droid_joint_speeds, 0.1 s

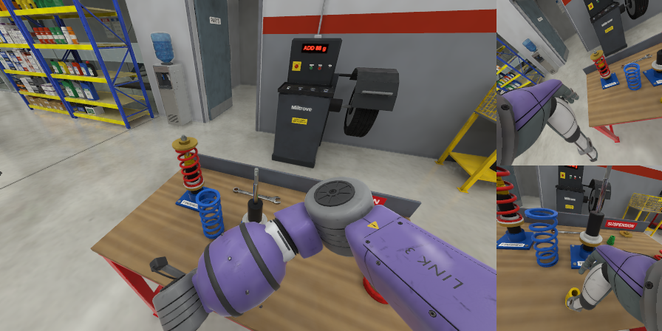R joints 101 -3 -117 103 -145 98 -10, 418 100 90, 28 30 -91, 73 -69 0, 35, tips 15 12 124, 15 81 125, 6 44 74, -10 40 66. L joints -20 76 88 123 91 -94 18, 348 425 426, 0 0 -100, -100 0 0, 96, tips 15 12 123, 21 -106 124, 4 -106 125, -13 -107 122. Torso joints 426. Base. Head 0 36. Camera 176 0 604, 81 0 -58, 0 -100 0

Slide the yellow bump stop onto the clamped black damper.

[-0.10, 0.05, 0.07, -0.01, -0.10, 0.05, -0.08, 0.63, 0.000, 0.000, 0.000, 0.000, 0.000, 0.000, 0.000, 0.000, 0.000, 0.000, 0.000, 0.000, -0.01, -0.01, -0.01, 0.01, -0.01, 0.01, 0.00, 0.00, 0.000, 0.000, 0.000, 0.000, 0.000, 0.000, 0.000, 0.000, 0.000, 0.000, 0.000, 0.000, 0.004, 0.000, 0.000, 0.00, 0.00, 0.00]
